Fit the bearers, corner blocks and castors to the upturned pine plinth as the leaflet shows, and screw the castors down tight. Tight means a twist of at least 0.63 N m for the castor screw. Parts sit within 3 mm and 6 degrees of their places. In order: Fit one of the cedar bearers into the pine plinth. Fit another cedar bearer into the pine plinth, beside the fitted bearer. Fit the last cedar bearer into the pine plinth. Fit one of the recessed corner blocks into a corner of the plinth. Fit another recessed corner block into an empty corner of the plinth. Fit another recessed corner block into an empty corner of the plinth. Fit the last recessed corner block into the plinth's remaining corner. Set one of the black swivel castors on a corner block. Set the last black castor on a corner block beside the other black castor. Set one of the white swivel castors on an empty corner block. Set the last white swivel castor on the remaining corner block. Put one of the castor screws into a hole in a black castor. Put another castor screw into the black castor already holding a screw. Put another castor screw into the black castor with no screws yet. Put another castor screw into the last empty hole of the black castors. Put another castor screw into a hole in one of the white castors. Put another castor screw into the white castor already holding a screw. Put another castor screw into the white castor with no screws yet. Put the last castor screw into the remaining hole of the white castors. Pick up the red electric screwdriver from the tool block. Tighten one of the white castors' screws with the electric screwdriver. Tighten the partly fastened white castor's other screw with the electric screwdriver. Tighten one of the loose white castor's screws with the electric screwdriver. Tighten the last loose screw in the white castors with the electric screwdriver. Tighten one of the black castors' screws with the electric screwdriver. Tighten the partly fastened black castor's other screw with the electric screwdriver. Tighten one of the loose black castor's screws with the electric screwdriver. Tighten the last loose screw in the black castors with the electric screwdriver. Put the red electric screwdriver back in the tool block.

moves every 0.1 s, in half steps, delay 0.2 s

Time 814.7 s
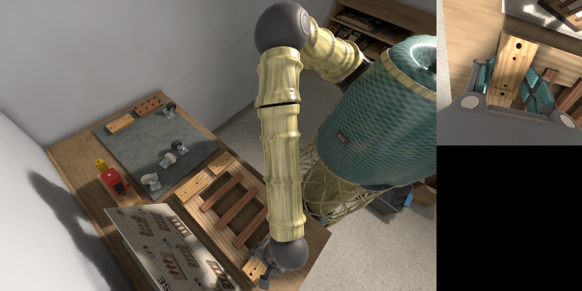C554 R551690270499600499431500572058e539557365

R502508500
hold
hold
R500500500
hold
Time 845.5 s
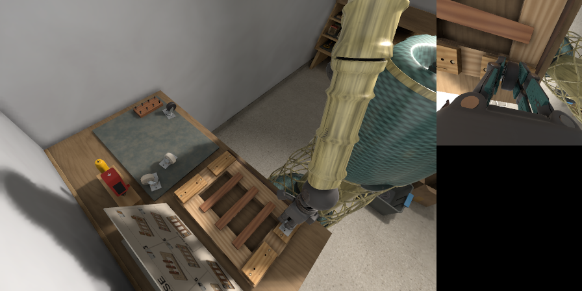C554 R578683303502600500575499567026e572522364

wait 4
R500500500
hold
hold
hold
R500500500500500500520
hold
hold
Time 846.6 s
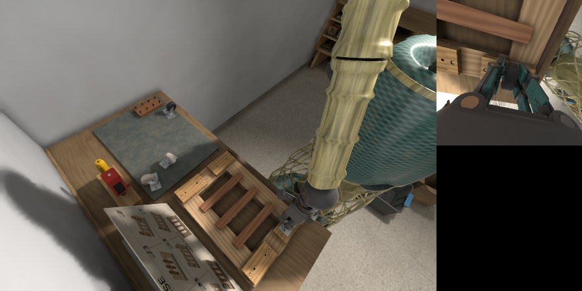C554 R578683303501600500575499567027e572522364

hold
R502496500
R504486500
R504468502
R502440502
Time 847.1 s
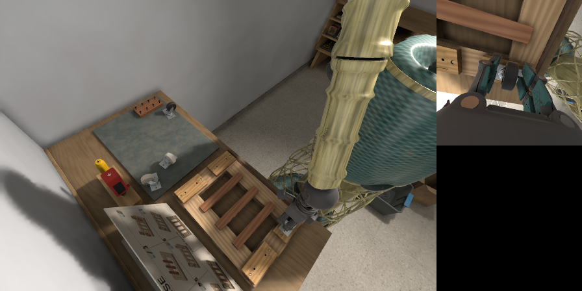C554 R578681303501600500575499567046e573521365

R498422502500502500500e497464563
R495424507e493468565
R484442516500506500500e495474559
R473468529502510500500
R462486541502516500500
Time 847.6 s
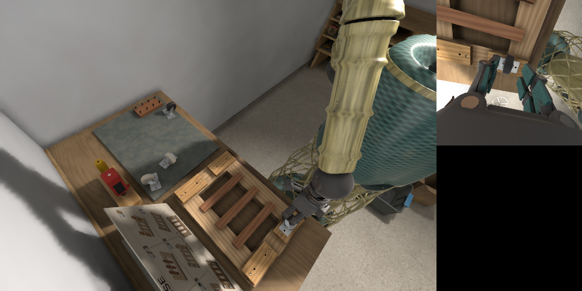C554 R577665305501600500576499565046e573512379

R454498554500520500500
R443504565500522500500e483490548
R434504576500526500500e478492555
R425504585500530500500e483492558
R418506592500532500500e485492562
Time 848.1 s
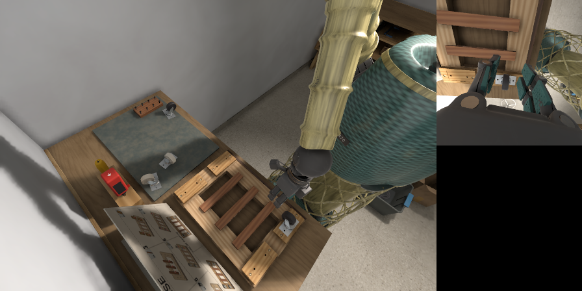C554 R563664320501600500587499549046e570509392

R414506596500534502500e485494564
R413506601502536502500e485496564
R413506601502536502500e485498562
R413506599502534502500
R413504599500534502500
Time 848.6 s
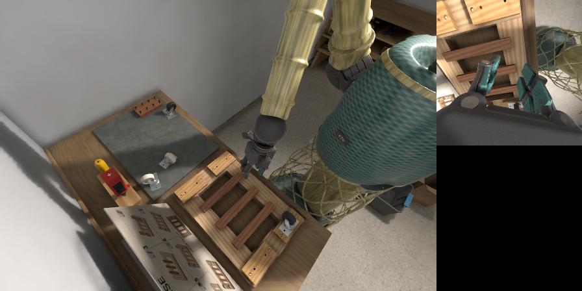C554 R541666346501600499598499520046e564508410

R412504597500534502500e485504560
R413504599502534502500e483508558
R411506601502536502500e482512554
R411506599502536502500e484514552
R414506596502534502500e490510531
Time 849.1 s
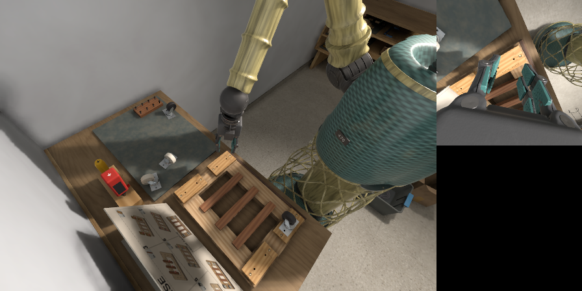C554 R517667373501600499599499488046e559511428

R412504597502534502500e492508519
R410504597502536502500e487512526
R413506599502536502500e480520537
R411506601502534502500e476524539
R413504599502534502500e476526539
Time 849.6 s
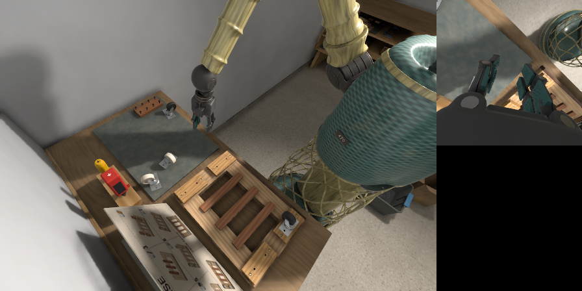C554 R494669399501600499590499456046e555515439

R414504594502534502500e478522517
R419504588502532502500e478522501
R425504581502530502500e477524507
R432504574500526502500
R441504569500522502500
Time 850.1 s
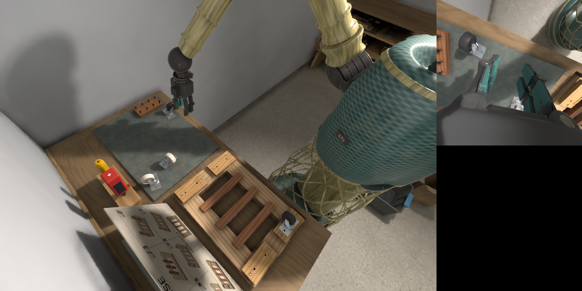C554 R472670423501600499573499432046e548522447

R448504558502520502500
R459506543502518502500
R467510532502512502500e483520510
R477514525500508502500
R488518517500506500500
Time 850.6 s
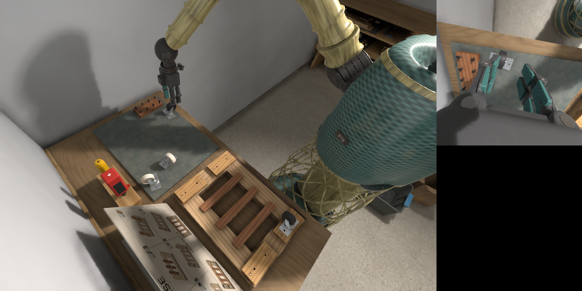C554 R459672438500600500560500420046e543528451

R495516507
R498512498
R502510496
R502508500
R502506500
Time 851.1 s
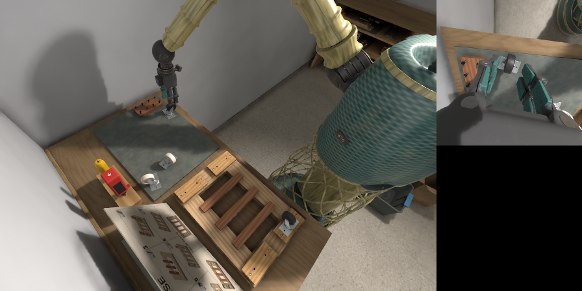C554 R457677440500600500558500418046e540532451

hold
hold
hold
hold
R500500500
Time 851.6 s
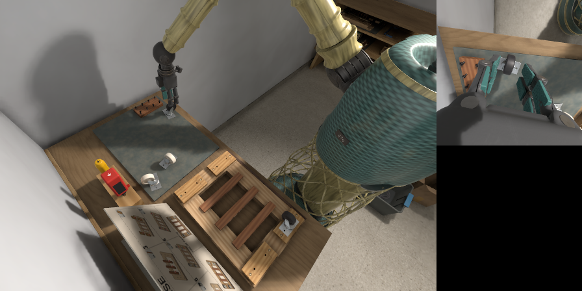C554 R458677440500600500558500418046e540532451

hold
hold
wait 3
R500512500
R500528500500502500500e486514481
R500548498e476522470
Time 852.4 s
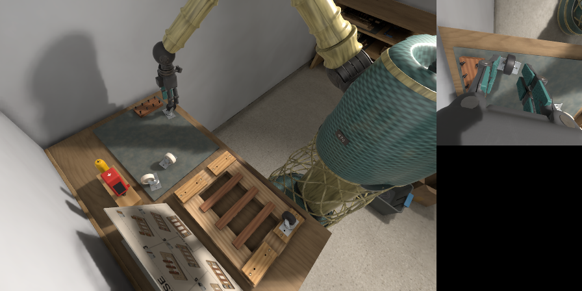C554 R457678440500600500558500418046e539533451

R500560498
R500552498
R502534500
R502512500
R502502498
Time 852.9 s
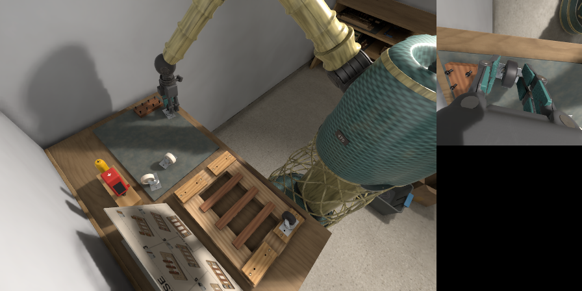C554 R457692440501600500557500418046e533539446

hold
R500500500500500502460
R500500500500500500460
R502498500500500500460
R502498498500500500474
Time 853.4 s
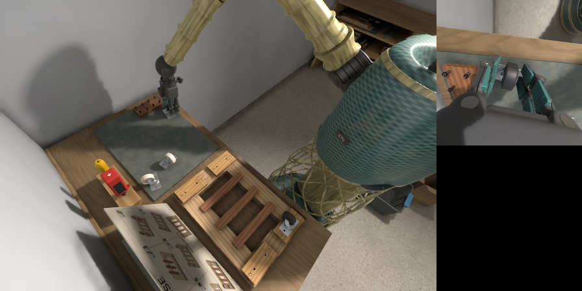C554 R457692440500600500557500418026e533540446

hold
hold
R500498500
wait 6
R502496498
hold
hold
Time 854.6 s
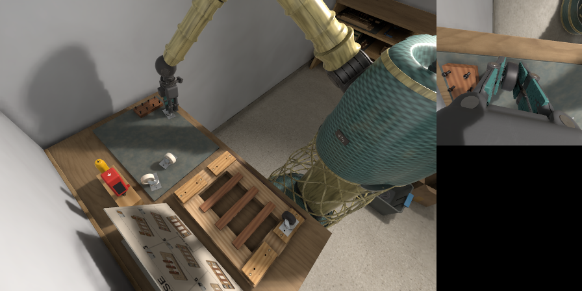C554 R457692440500600500557500418026e533540446

hold
R500486500
R502470498
R509456489500496500500
R518454480500494500500e526466497
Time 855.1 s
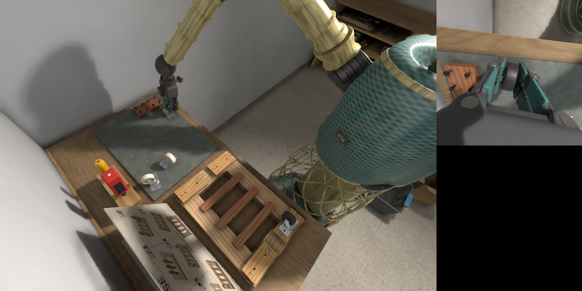C554 R457689440500600500557500418026e534538446

R528466465500490500500e525468491
R539482451500484500500e520472482
R553492434502478500500e519472470
R563492420500474500500
R574490409500470500500
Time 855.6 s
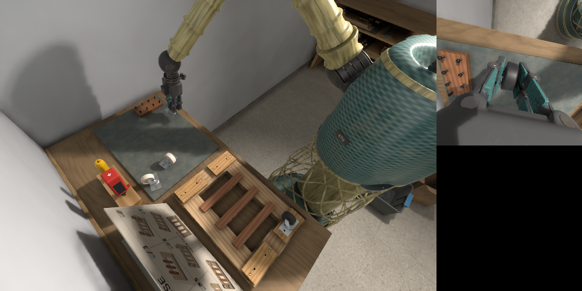C554 R468682427499600500569501427026e540529442

R579490398500468498500e527468451
R580492394500466498500e526470449
R580492392500466498500e524472449
R580492390500466500500e526474445
R578490390500466500500
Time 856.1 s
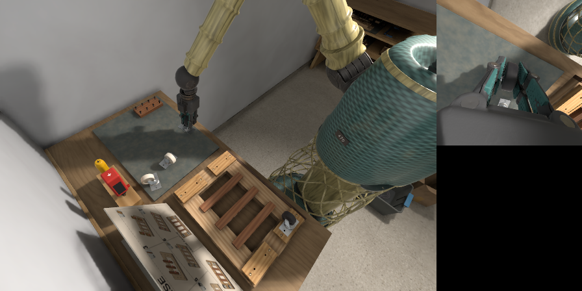C554 R487680403500600500586501449026e548521427

R576492387498466498500
R574492387498464498500e522486443
R572492387500464498500e522490443
R569492383500464500500e523492441
R567492384498466500500
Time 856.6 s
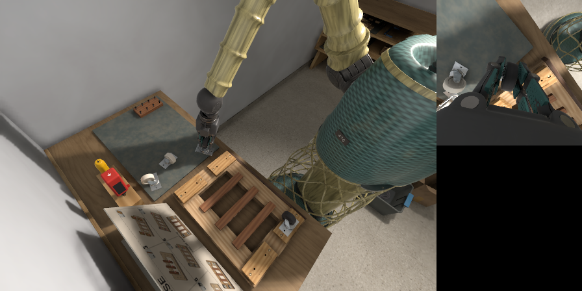C554 R507678373500600501598501480026e555516409

R565490380498466498500
R561490378498466498500e519502439
R556492377500464500500e515508442
R554492375500464500500
R550492375498466498500
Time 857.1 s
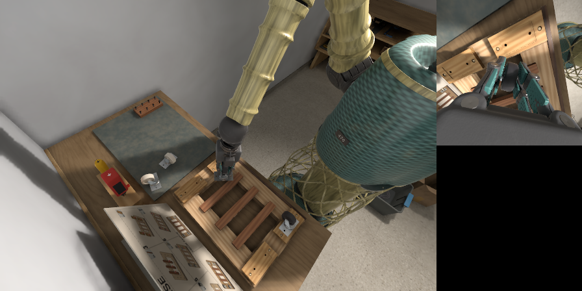C554 R524676341499600501599501512026e562515391

R546492372498466498500e506518445
R542492370498466500500e502524445
R540492375498466500500
R538492379498466498500
R535494387498470498500e500530450
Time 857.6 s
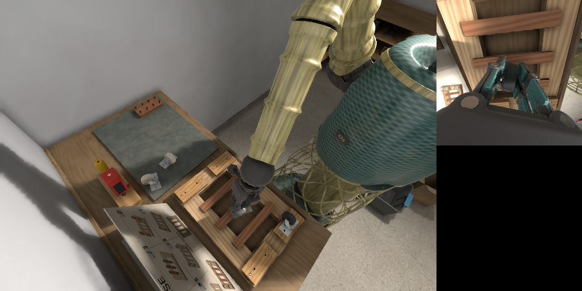C554 R536674307499600501590500543026e565520375

R531494398498474500500e501530454
R528496412498476500500e501528460
R526496425500480500500e500526464
R519500439500484500500
R515504452498486500500
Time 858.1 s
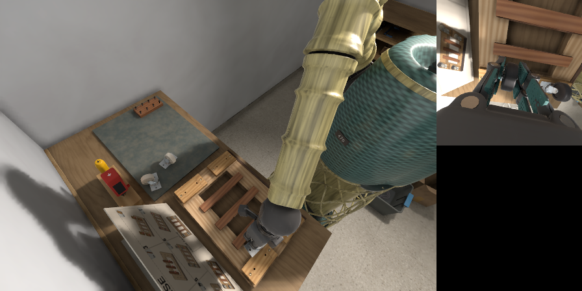C554 R545673282500600501577500563026e565528362

R510510467498490500500
R507512477498494500500
R505516487e489518491
R502518496e482518500
R498516502e480516504
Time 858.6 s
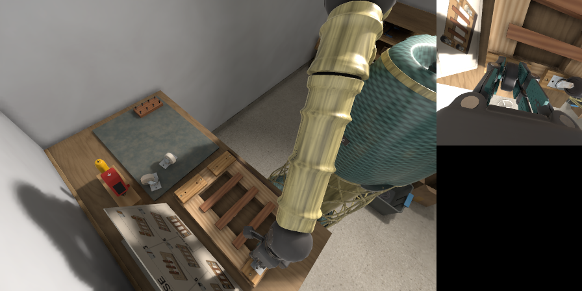C554 R548676273500600500572500569026e565533357

R500512502e480514504
R502510500
R500508500
R500508500
R500506502
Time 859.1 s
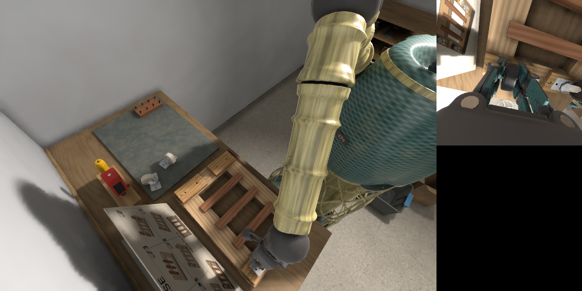C554 R547680273500600500572500569026e561536357

R500504502
R500502500
hold
hold
hold
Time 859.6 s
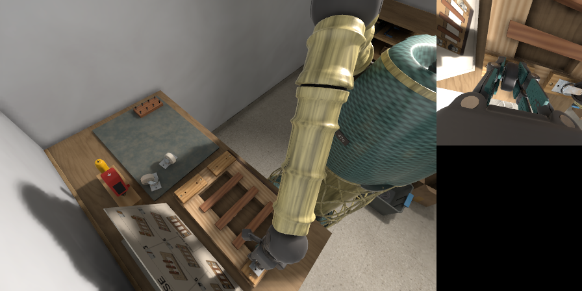C554 R547681273500600500572500569026e561537357

hold
hold
hold
hold
R500500502
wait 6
R500500500
R500502502502500498500
R500506502502502498500
R500508500
R500508500
R502506500
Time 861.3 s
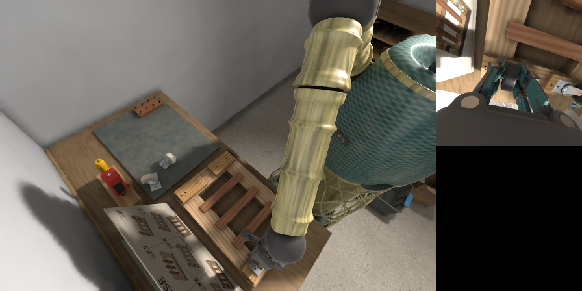C554 R547682273501600501573499569026e560538356

R500504500
R500502500
hold
hold
hold
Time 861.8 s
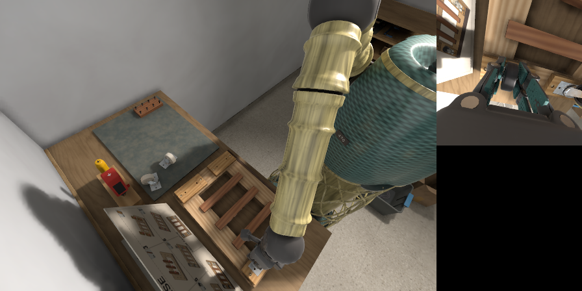C554 R547683273501600500573499569026e560538356

hold
R500502500500500500520
hold
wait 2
R502492500
R502478500
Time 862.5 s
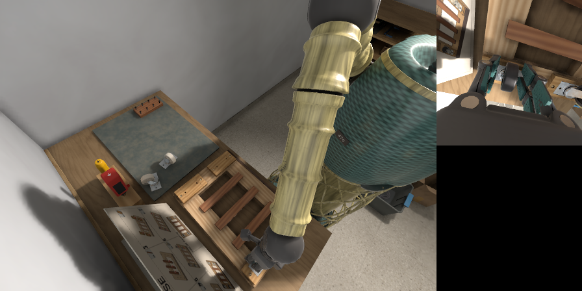C554 R547684273501600500573499569046e560539356

R500456500e503478522
R500430502e504466534
R496418504500496500500e507460540
R495422509500492500500e503464542
R486446518502482500500e487480544
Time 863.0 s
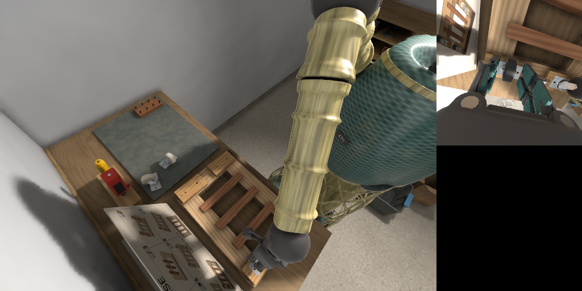C554 R547672273500600500573500569046e562531362

R473476529502468500500
R462498541500458500500
R455504549500450500500
R452504554502444500500e439522565
R452504556502440500500e438526570
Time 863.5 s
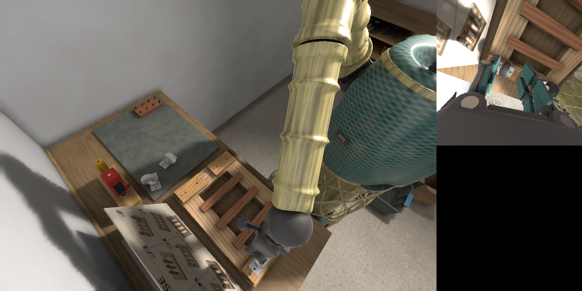C554 R541663281500600500552500586046e554530375

R450506556500440500500e444526571
R450506556500440500500e448526570
R450506558502440500500e450530572
R450506558502440500500e454530572
R450506556500440502500e458530571
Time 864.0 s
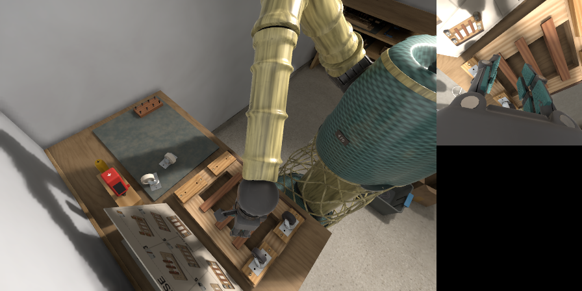C554 R527664296500600500498500600046e538537395

R450504556500440502500e462530571
R450506556502440500500e466532570
R450506556502440500500e468534570
R450506556500440500500e472534570
R450504556500440500500e474534569
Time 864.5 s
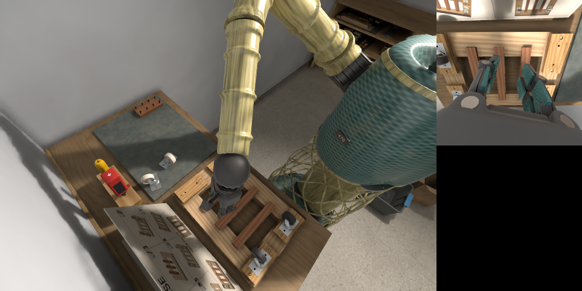C554 R514666311500600500445500583046e528546414

R452506558500440502500e477534567
R450506556500440502500e481534567
R450506556502440500500e483536562
R448504556502440500500e485536562
R448504556500440502500e489532560
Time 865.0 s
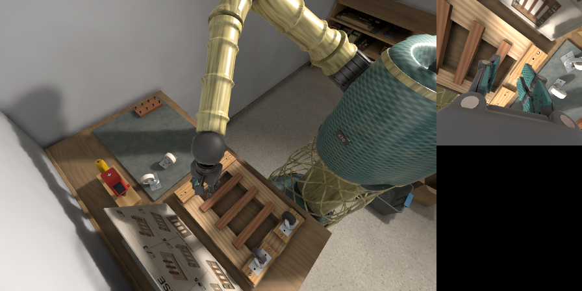C554 R500667327500600500409500541046e522555433

R450506556500440502500e490534557
R450506556502440500500e492534555
R450506556502440500500e496530553
R450506558500440500500e498530553
R450504556500440502500e498530551
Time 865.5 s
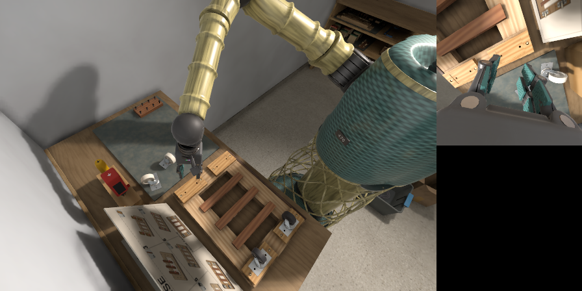C554 R486669342500600500401500486046e520564449

R452504556502440502500e499528546
R454506554502442500500e501528542
R455508549500446500500e500528538
R461508543500454500500e500526532
R471512531500466502500
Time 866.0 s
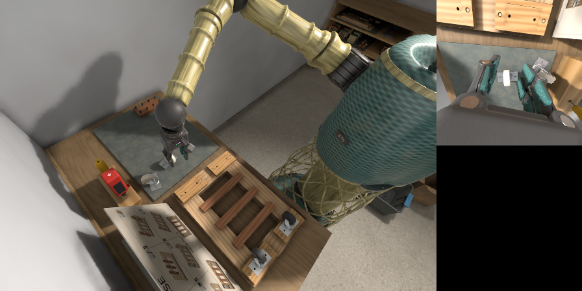C554 R473671357500600500423500436046e520572461

R480518520502476502500
R489518511502486500500
R496516504500494500500
R500514500
R502512498
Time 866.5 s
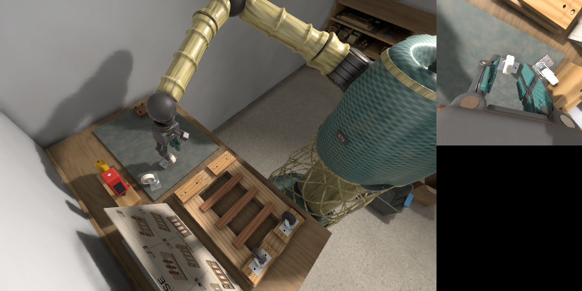C554 R467675364500600500441500419046e519576464

R502508498
hold
R500500500
R500500500
hold
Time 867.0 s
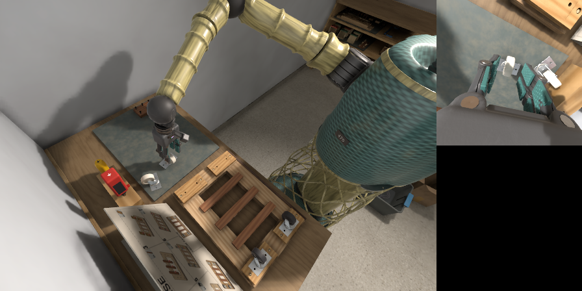C554 R467677364500600500441500419046e519577464

hold
hold
R498506502
R496516502
R496534502500502500500
R496546502e491526495
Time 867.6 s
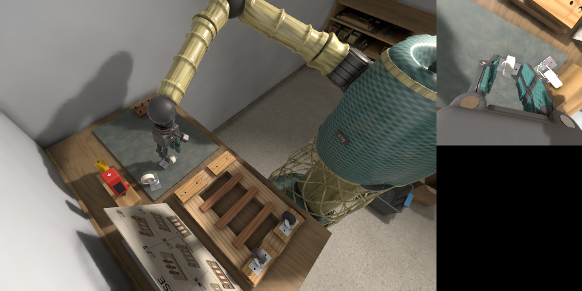C554 R466679364500600500441500419046e518578464

R498550500e491526495
R500546500e491524495
R500532500
R502520500
R502508498
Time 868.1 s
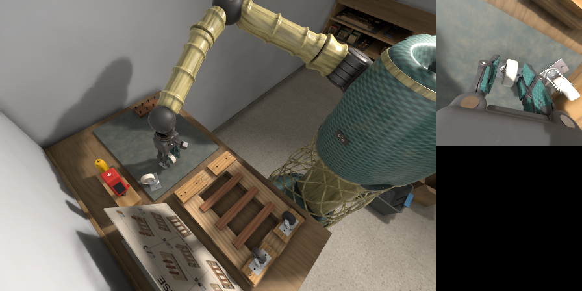C554 R466690365500600500441500420046e516584462

hold
hold
R500498500500500500460
R500500500500500500460
R500500500500500500460
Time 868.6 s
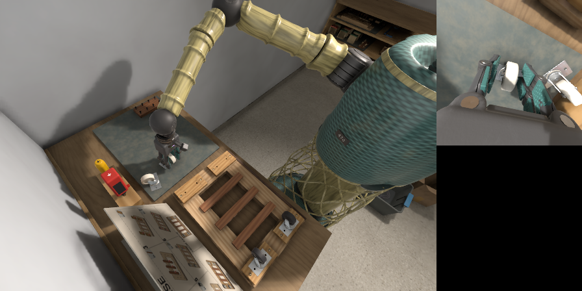C554 R466692364500600500441500420041e516584462

R502500500
hold
hold
R500486500
R502472500500502500500
R508454499500514500500
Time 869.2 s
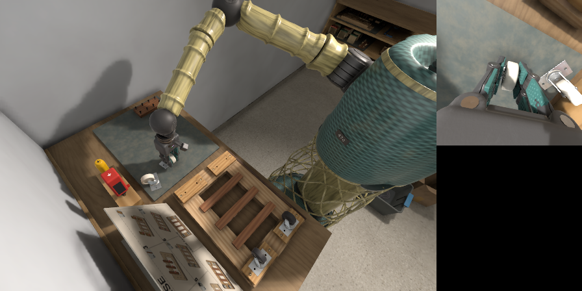C554 R466691365500600500441500420026e516584462

R516448498500526500500e511472511
R524460499500542500500e511474511
R530482501500554500500e509478507
R532492500500558500500e508478503
R532492500500558500500e508478503
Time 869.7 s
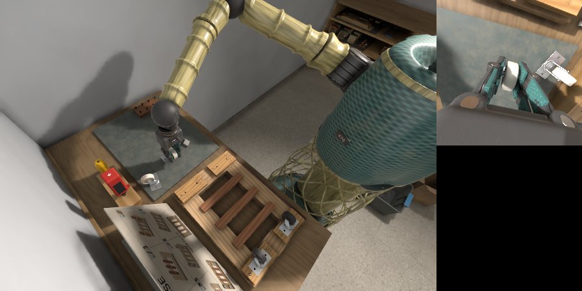C554 R471681365499600500419499441026e519577465

R532492500500560498500e508478503
R534490500500560498500e508476501
R534494500500560500500e508478501
R534492500500560500500e510476501
R532492500500560498500e510476499
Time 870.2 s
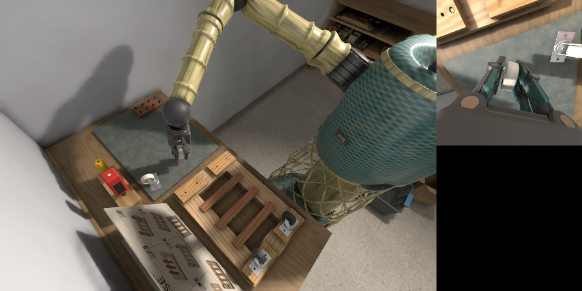C554 R479680365499600500400499493026e521571466

R532490500500560500500e510476499
R534490500500562500500e510474499
R534492500500562500500e510474497
R532492500500560498500
R532492500500560498500
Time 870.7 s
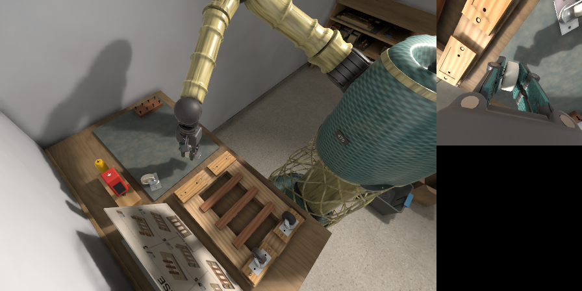C554 R488678365499600500412499548026e524564466

R532492500500560500500e512472497
R532492500500560500500e512474497
R534492500500560498500e511472495
R534492500500560498500e513470492
R534490500500560500500e515468492
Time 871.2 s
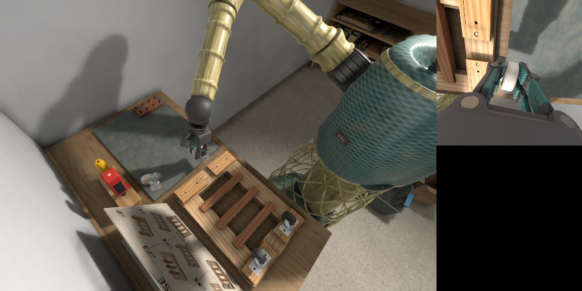C554 R497676365500600500451500587026e527556464

R534492500500560500500e515470490
R532490500500560500500e515468488
R532492502500560498500e515468488
R532492500500560500500e517466486
R534492500500560500500e516466484
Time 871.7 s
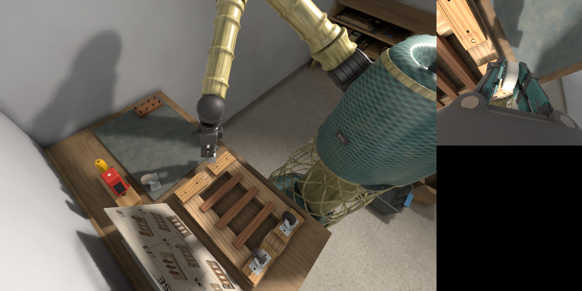C554 R506674366500600500505500600026e531547461

R534490498500560500500e518464484
R532492500500560498500
R528496501500556498500
R526498501500550500500e516472480
R520506500500536500500e508484483
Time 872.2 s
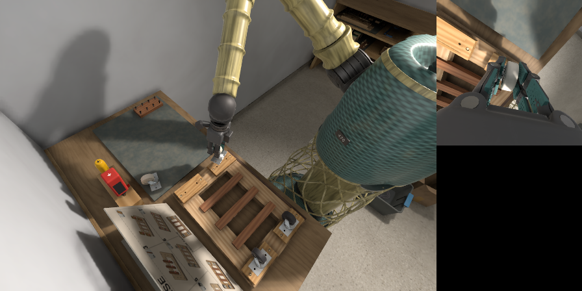C554 R514672366500600500557500582026e536538456

R514514500500522500500
R506518499500510500500
R502518500
R500516500
R500514500498500500500
